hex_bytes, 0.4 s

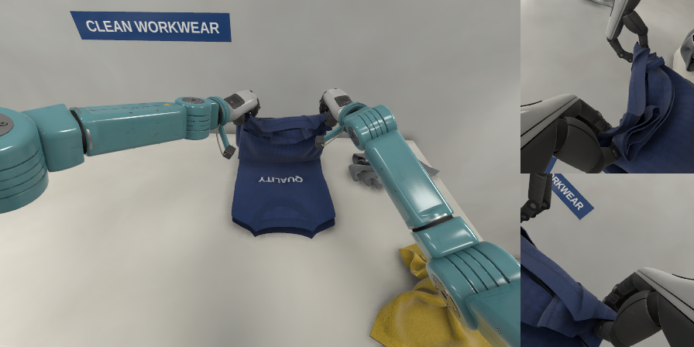R 176 329 602, 0 78 62, -13 -62 77, 5, tips 14 38 123, 21 58 124, 4 58 124. L -34 328 602, 6 74 67, -67 53 -52, 3, tips 15 -39 122, 21 -58 124, 4 -58 124. Base. Head 0 41. Camera 1351, 0 66 75, 100 0 0

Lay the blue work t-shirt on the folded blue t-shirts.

81875E81988581C800FFE8008008008008008008008008008798897FF7A487481EFFF800800800800800800800800800800800800800800
